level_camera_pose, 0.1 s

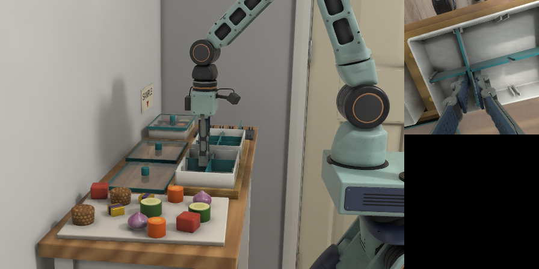R 10 403 1379, 0 100 -1, -13 -1 -99, 13. Base. Camera 459, 0 24 97, 100 -1 0
R503601595500600499487499401013 B500500500

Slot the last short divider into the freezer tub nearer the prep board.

R503596595
